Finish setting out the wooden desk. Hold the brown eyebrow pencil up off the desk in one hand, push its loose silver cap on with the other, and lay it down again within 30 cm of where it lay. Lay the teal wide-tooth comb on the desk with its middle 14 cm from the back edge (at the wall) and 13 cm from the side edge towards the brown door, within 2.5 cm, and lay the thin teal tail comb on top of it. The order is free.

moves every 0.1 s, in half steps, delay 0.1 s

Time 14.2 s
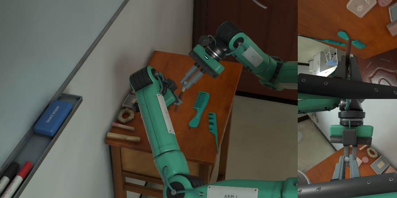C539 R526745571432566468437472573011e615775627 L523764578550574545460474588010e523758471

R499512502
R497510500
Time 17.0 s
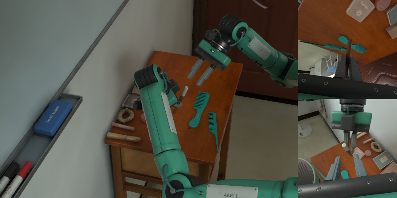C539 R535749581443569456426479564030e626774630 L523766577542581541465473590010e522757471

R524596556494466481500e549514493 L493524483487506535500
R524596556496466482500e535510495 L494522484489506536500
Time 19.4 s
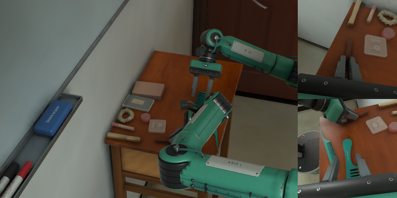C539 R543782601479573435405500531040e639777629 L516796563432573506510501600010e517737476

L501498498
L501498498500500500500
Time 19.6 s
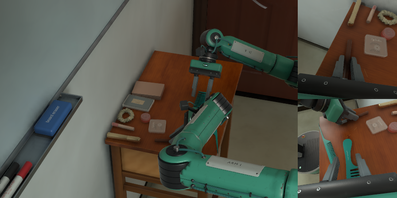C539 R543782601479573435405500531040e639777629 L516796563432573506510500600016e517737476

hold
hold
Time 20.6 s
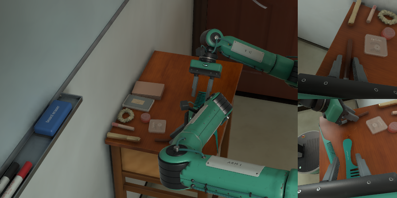C539 R543782601479573435405500531040e639777629 L516796563432573506510501600026e517737476

R499516487 L502470497
R498534479 L505440493
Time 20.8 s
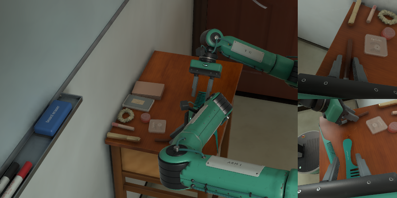C539 R543782601479573435405500531040e639777629 L516796563432573506510501600026e517737475

R497542473500498500500 L516418477e486430495
R497542476 L527414458e482416484
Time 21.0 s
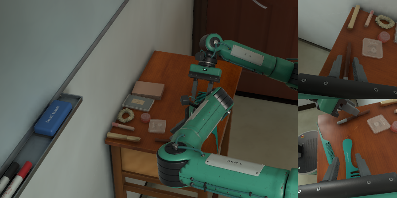C539 R542786599479573435405500531040e640779628 L517789562432573506510500600026e517734475

R500538483 L538416443e482406477
R500532490 L540426437e487406476
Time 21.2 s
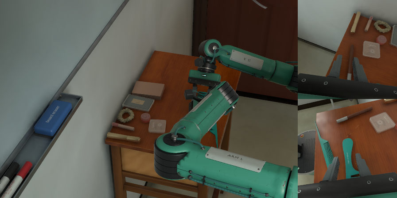C539 R542791596479573434405500530040e640781627 L520780557432573507510500600026e515725473

R501528496 L534440448e494410481
R501524498 L525458461e499430487
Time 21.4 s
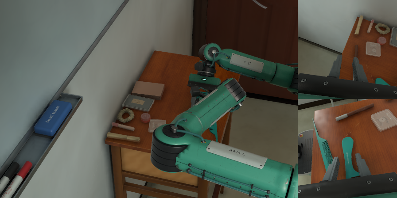C539 R542794596479573434405500530040e641782626 L523774553432573507510500600026e513715471

R501514498 L513478478e502460494
R501502498 L507490490e501482498
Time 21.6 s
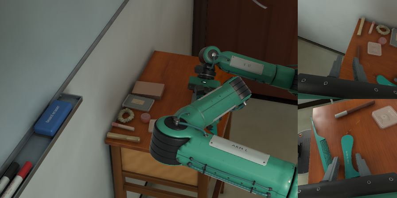C539 R542797596479573434405500530040e642783625 L526769548432573507510500600026e513708469

L502498497
hold
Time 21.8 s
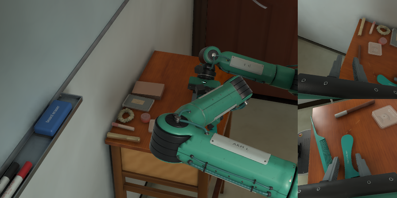C539 R542797596479573434405500530040e642783625 L526768547432573506510501600026e513705469

hold
hold
R501498498501500498460
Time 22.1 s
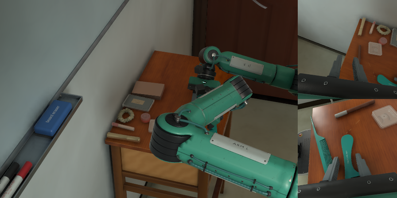C539 R542797596479573434405500530040e642783625 L526768548432573506509501600026e513705469

hold
hold
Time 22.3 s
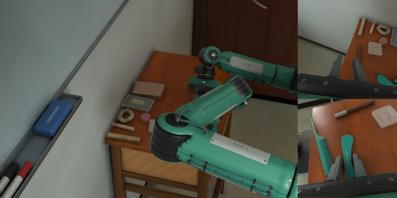C539 R542797596480573435405500530019e642783625 L526768548432573506509501600026e513705469

hold
R501492498
R501468498
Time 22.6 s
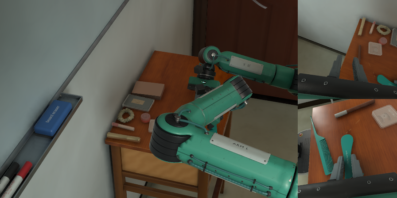C539 R542797596480573435405500530018e641783625 L526768548432573506509501600026e513705469

R498444506502502501500
R487440535500514503500e486482512
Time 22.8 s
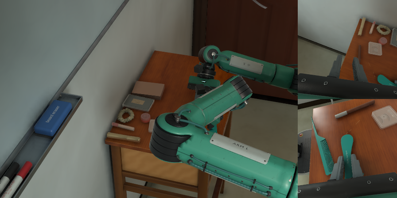C539 R542795596480573435405501530018e641782626 L526769548432573506509501600026e513705469

R477456567499526502500e489484512
R468476590500534500500e492486511
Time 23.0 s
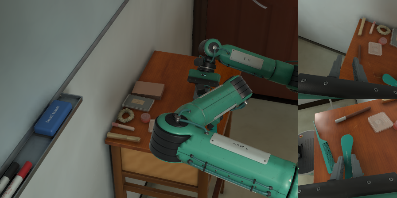C539 R541788599477573436406500534018e640780627 L526768548432573506509501600026e513705469

R465490601500536500500
R465496605502538501500
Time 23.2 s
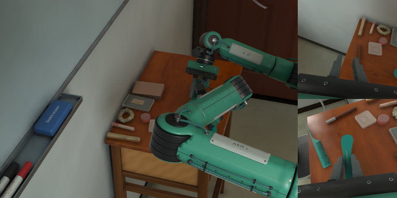C539 R537786608470573439410500544018e639778629 L526769548432573506509501600026e513705469

R465498605502540501500
R465498605502540501500
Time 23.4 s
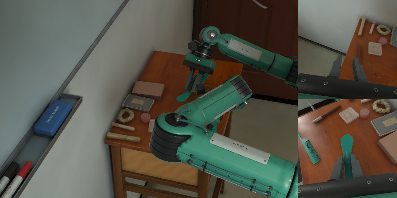C539 R533786619462573443417500556018e639777630 L526769548432573506509501600026e513705469

R465498605502540501500e479492505
R465498605502540501500e473492503
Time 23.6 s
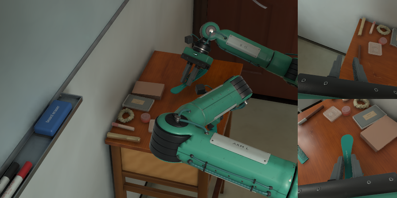C539 R529786631454573449426501567018e638775631 L526768548432573506509501600026e513705469

R466500603502540501500
R468506597502536501500
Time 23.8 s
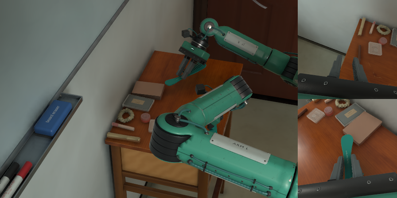C539 R526786642448573456436501577018e635774631 L526768548432573506509501600026e513705469

R473518584502532501500
R483532552502520501500
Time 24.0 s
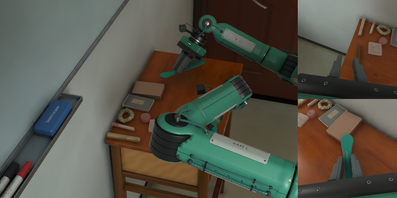C539 R522787653442573463447500585018e633773632 L526768548432573506509501600026e513705469

R494540523503510500500
R499540504
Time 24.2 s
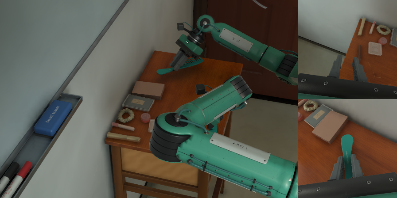C539 R520790659439573468454500589018e631772632 L526769548432573506509501600026e513705469

R501534498
R501520496
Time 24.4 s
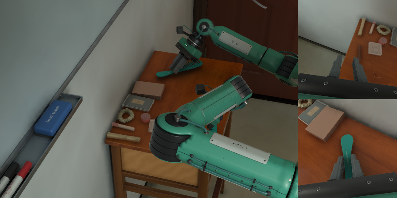C539 R519794660439573470455500589018e631774631 L526768548432573506509501600026e513705469

hold
hold
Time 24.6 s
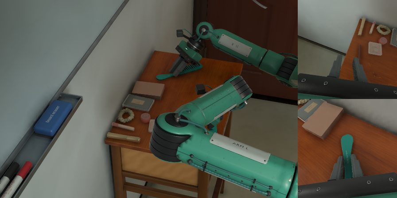C539 R519797660439573470455500589018e632775631 L526768548432573506509501600026e513705469

R501498498
hold
R501502498
R501504498e492508494
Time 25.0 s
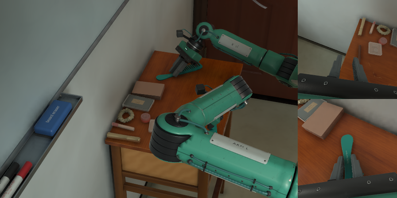C539 R519797660439573470455500589018e632774631 L526768548432573506509501600026e513705469

hold
R501506498
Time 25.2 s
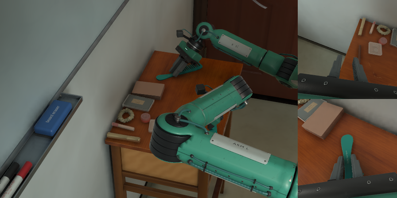C539 R519797660439573470455500589018e631775630 L526768547432573506509501600026e513705469

hold
hold
R501506498500500500516
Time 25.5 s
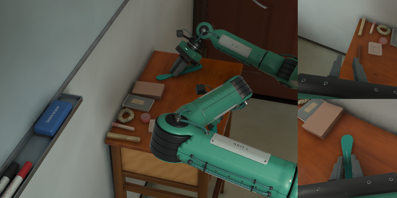C539 R519797660439573470455500589018e631775630 L526768547432573506509501600026e513705469

hold
R501506496
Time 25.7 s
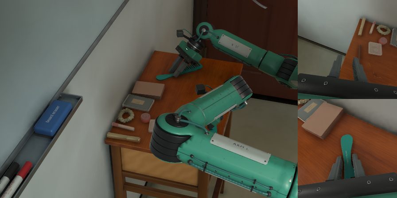C539 R519797661438573470456500590032e631775630 L526768548432573506509501600026e513705469

hold
R503490492
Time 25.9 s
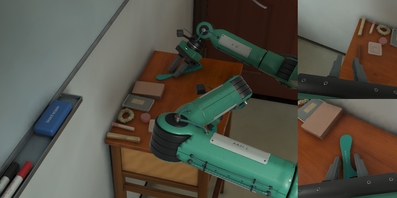C539 R519797661438572470456500590033e631775630 L526769548432573506510501600026e513705469

R503460490
R509438474500492500514
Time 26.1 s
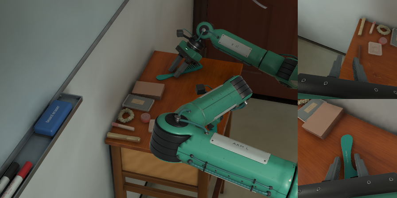C539 R520797660439573469455500590034e631775630 L526769548432573506509501600026e513705469

R524442446500480500500
R535462419501468498500
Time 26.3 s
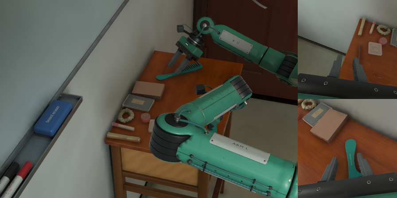C539 R520789657440573467452500588048e632773632 L526768548432573506509501600026e513705469

R540478406501462498500e521508495
R542488400500460500500
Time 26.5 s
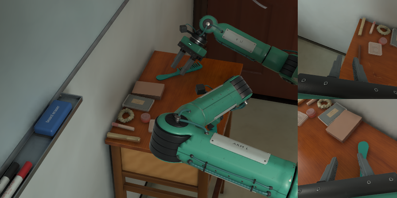C539 R524786648445573461442500581048e635773632 L526768548432573506509501600026e513705469

R544492396500460500500
R544492396500460500500
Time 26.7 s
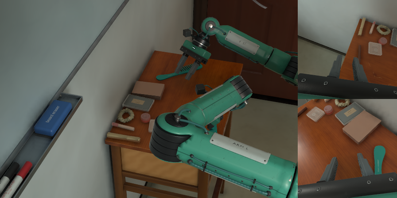C539 R529785638450573453431499572048e637774631 L526768548432573506509501600026e513705469

R545492399500458497500
R545492399500458497500e503510492
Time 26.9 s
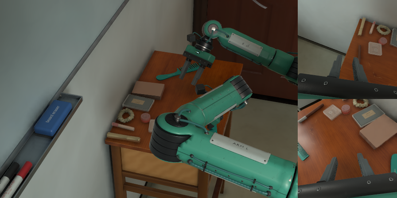C539 R533785627458574447421499562048e640774631 L526768548432573506509501600026e513705469

R545492399498460499500
R545492399498460499500
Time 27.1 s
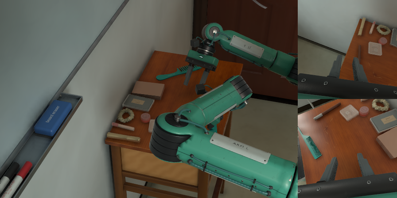C539 R538784617466574442413499550048e641775631 L526768548432573506509501600026e513705469

R546492400500458500500
R545492402500458500500e502486511
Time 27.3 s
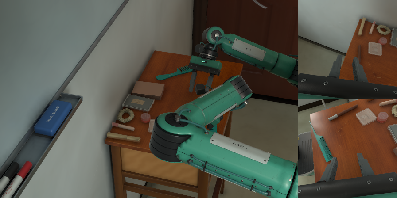C539 R543783607475574437407500537048e642776630 L526768548432573506509501600026e513705469

R545492402501460498500e498484513
R540490413501466498500e493486510
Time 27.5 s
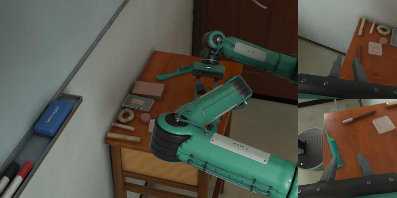C539 R547783597485574435403499523048e642775631 L526769548432573506509501600026e513705469

R533492430498472499500e493484510
R521496456498482499500e496480512
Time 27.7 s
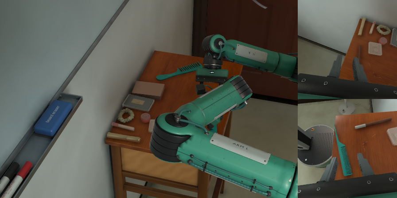C539 R551782588492575434401500511048e642774632 L526768548432573506509501600026e513705469

R509498480e497488508
R502498494500498500500
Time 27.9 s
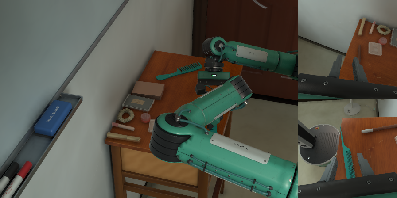C539 R553782585496574433400500506048e642771633 L526768548432573506509501600026e513705469

hold
hold
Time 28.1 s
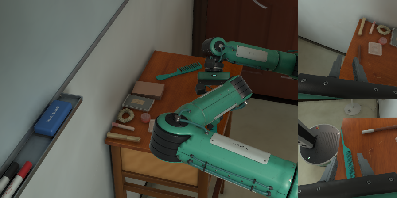C539 R553782585497574433400500505048e642771634 L526769548432573506509501600026e513705469

R503516485499498502500
R504534473
